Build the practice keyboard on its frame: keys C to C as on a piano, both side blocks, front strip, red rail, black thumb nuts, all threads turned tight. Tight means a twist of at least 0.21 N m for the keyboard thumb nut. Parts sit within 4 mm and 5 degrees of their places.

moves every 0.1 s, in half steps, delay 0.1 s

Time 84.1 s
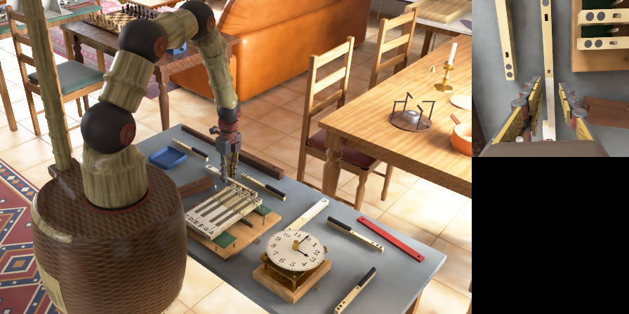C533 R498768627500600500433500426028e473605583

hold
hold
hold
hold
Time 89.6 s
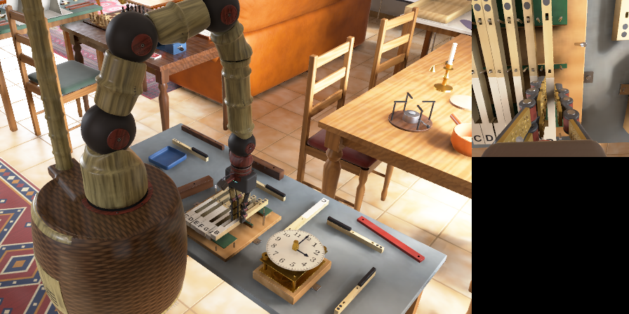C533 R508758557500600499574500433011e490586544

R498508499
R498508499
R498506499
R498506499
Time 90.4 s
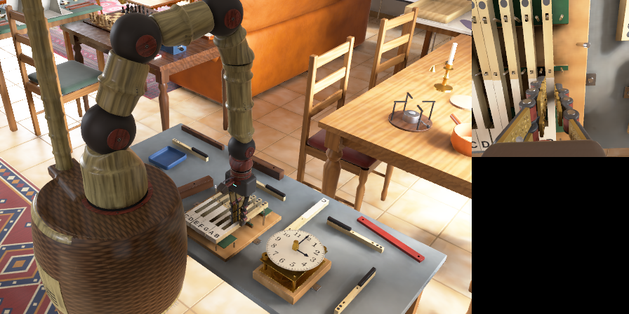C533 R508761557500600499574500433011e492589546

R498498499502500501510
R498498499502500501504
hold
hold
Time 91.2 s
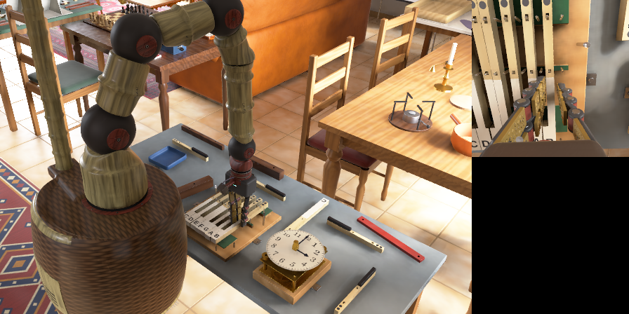C533 R508761557499600500574500433020e493589546

hold
hold
R501474498
R507450500
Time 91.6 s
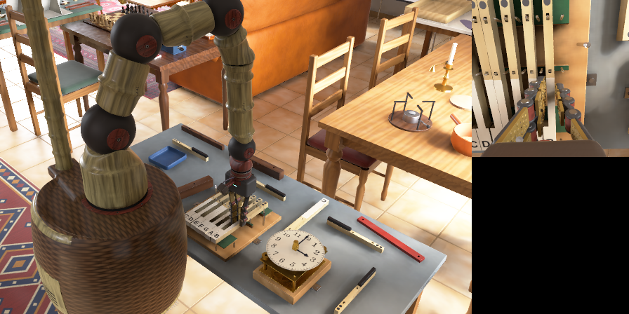C533 R508761557499600500574500433015e493589546

R530436510500504500500
R554438518500514500522
R565452523499538502500
R563470522499560502500
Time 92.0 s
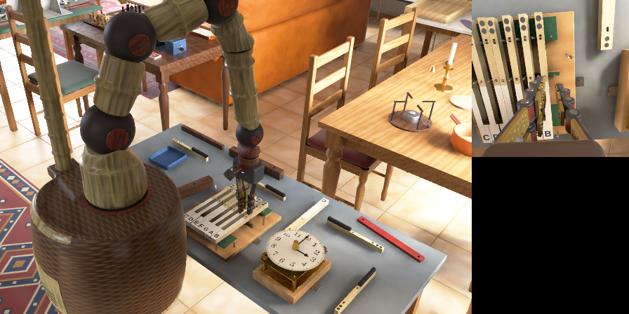C533 R516749560500600500569500428015e489581542

R553484519500570500500
R545486516501572498500
R540486513501572498500
R539488511500574500500
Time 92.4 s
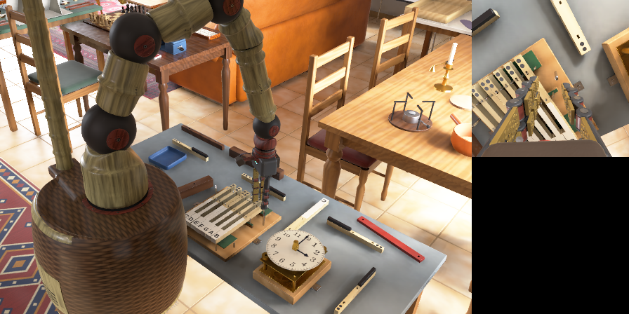C533 R527746564499600500525500403038e492580542

R538492513500574500500
R538494513500572500500
R533494512500572500500
R535494513501572498500
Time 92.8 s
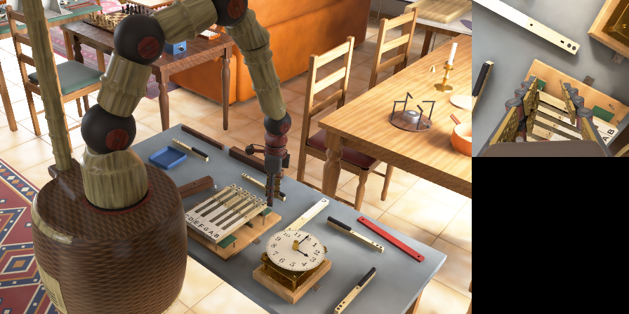C533 R535745567499600500473499404037e494582542

R533494512501572498500
R534496511501572498500
R534498511500572500500
R533500512500572500500
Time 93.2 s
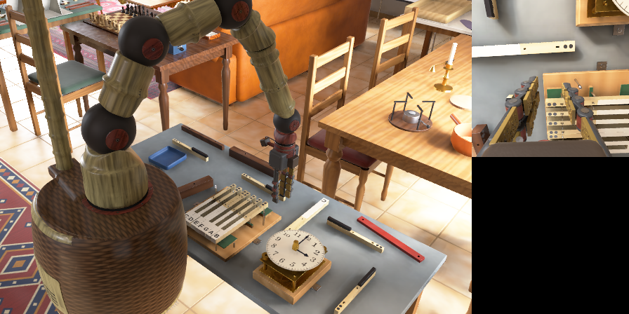C533 R542744570500600500428500431037e497583543

R535500513500574500500
R533500512500574500500
R534500511501572498500
R536502512501572498500
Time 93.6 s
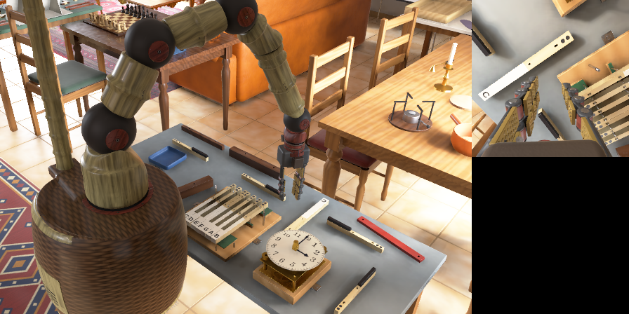C533 R550745573499600500403499477038e500587544

R539502514501572498500
R541506515500572500500
R544508515500572500500
R547510517500572500500
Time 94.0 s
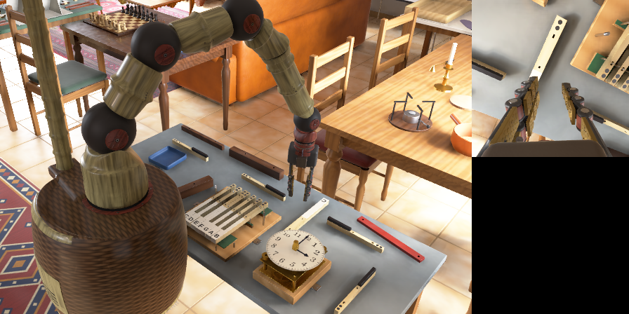C533 R558747576499600500404499529038e504591545

R553512519501562498500
R557516520501546498500
R545524516501526498500
R527528510
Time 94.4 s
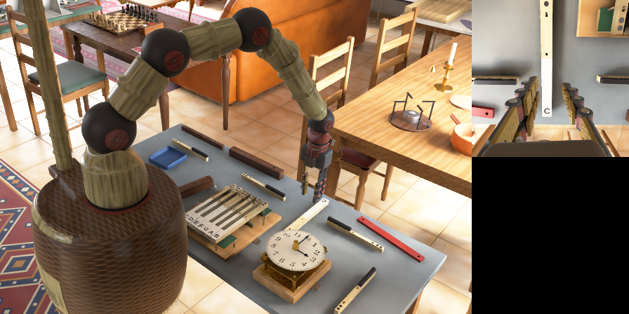C533 R570751580499600500424499565038e510599547

R509518504
hold
hold
hold
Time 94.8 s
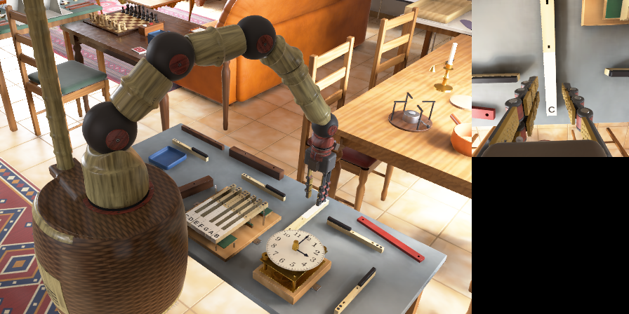C533 R572754581500600501425499566038e512604548

hold
R500498500
R500498500
R499498502
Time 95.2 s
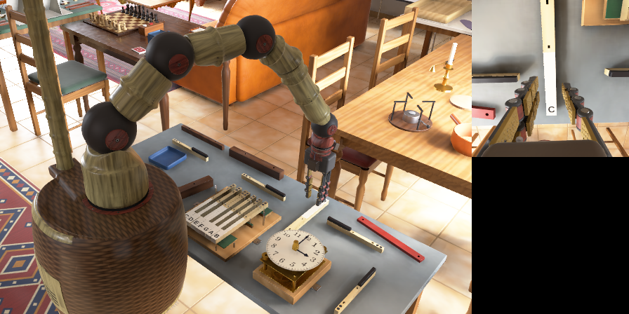C533 R572754581500600501425499566038e512604548

hold
hold
hold
R498512499
R498530499
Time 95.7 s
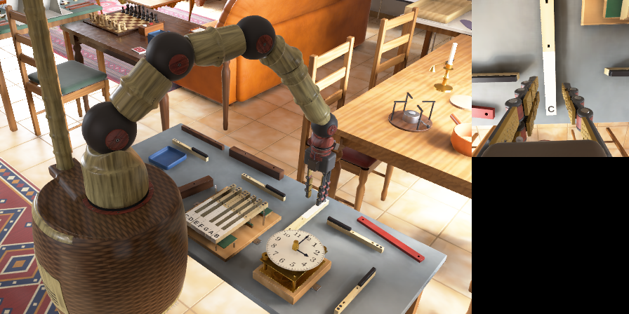C533 R572755582500600501425499566038e512605548

R497544498499502502500
R498544499
R498534499
R497524498
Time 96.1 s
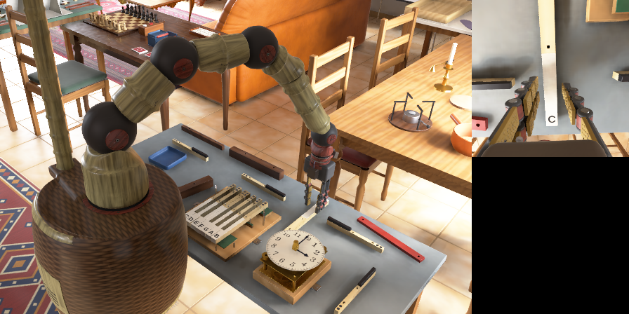C533 R573764582499600500425499566038e515611549

R498510499
hold
hold
R498496499498500499462
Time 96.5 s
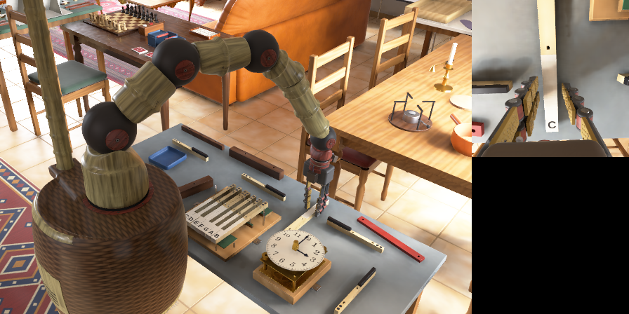C533 R572766581499600500425499566037e515614550

hold
hold
hold
hold
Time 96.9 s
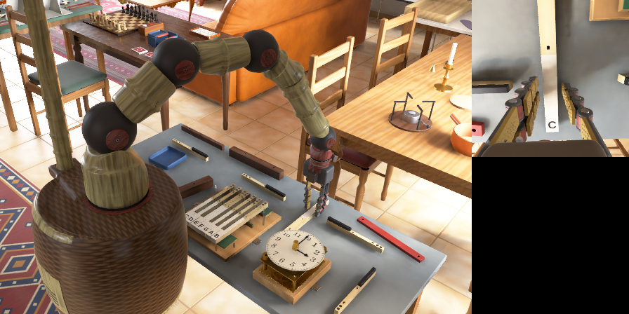C533 R572767581500600499425500567036e515614550

hold
hold
hold
hold
